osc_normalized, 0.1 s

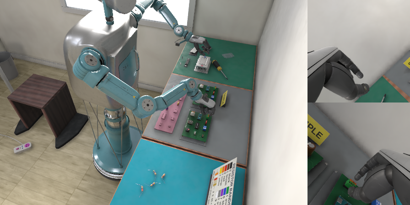R 584 16 37, 12 -1 -99, 99 -3 12, 9, tips 15 30 124, 15 64 126, 6 43 74. L 482 410 162, 59 -11 -80, -79 14 -60, 7, tips 15 -31 124, 15 -63 125, 6 -44 74. Base. Camera 594 -904 1020, -23 66 -72, 94 33 0

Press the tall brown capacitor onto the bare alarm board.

[-0.041, 0.040, 0.013, -0.004, 0.013, 0.070, 0.80, 0.000, 0.000, 0.000, 0.000, 0.000, 0.000, 0.000, 0.000, 0.000, 0.000, 0.000, 0.000, 0.000, 0.000, 0.000, 0.84, 0.000, 0.000, 0.000, 0.000, 0.000, 0.000, 0.000, 0.000, 0.000, 0.000, 0.000, 0.000]
